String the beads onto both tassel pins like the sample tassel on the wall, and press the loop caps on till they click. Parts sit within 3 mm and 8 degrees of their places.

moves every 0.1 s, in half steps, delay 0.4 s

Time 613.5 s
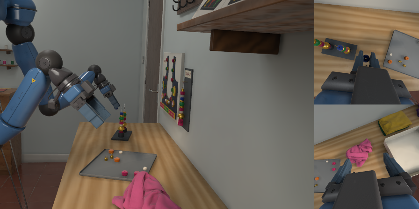C509 R460554473570571497496500400094e369575479 L449576674557582502505499400021e373570619

L516502608503488500500
L514502604501490498500
L513502595500490500500
L511502573502492501500
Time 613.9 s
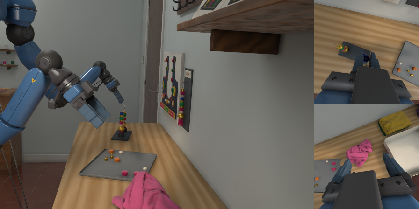C509 R460554473570571497496500400094e369575479 L452573697556582509517499401021e379561633

L505502548503494500500
L502502522
hold
hold
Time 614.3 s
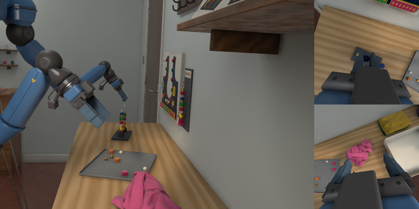C509 R460554473570571497496500400094e369575479 L455574718555582513523499403021e383550645

hold
L498510499
L498520499
L498520499
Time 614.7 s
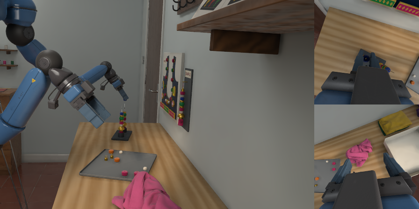C509 R460554473570571497496500400094e369575479 L455574721555582514525500403021e383549647

L500518500
L500528500
L498540499
L498546499
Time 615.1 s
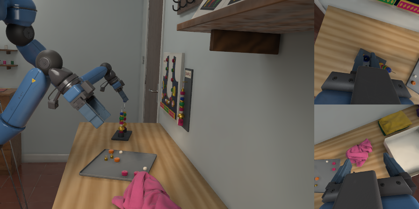C509 R460554473570571497496500400094e369575479 L455578720555582514524500403021e383549646

L500546500
L500538500
L500524500500500500514
L500510500
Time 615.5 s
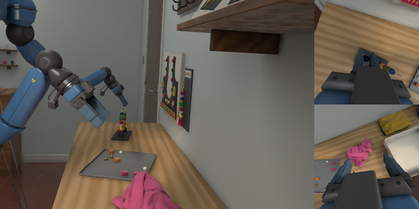C509 R460554473570571497496500400094e369575479 L455585720555582514524500403021e382551645

hold
hold
hold
hold
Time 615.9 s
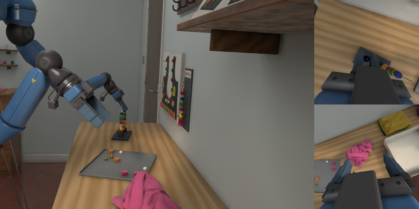C509 R460554473570571497496500400094e369575479 L455591720556582514524500403029e382552644

L478500495
L456500488
L433500475
L420500459500500500495
L433506433
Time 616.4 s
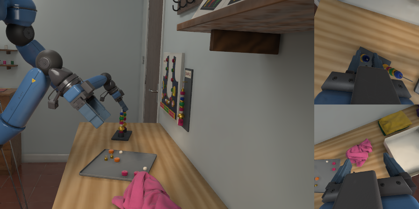C509 R460554473570571497496500400094e369575479 L453591720555582514524500403035e381553643

L457512409
L479514396
L492516391
L501516390
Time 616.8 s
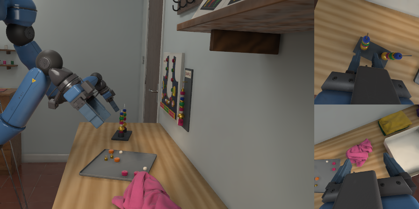C509 R460554473570571497496500400094e369575479 L438592711555582514525500403035e371563633

L508518391
L517518393498504499500
L527516396500508500500
L537516399500508500500
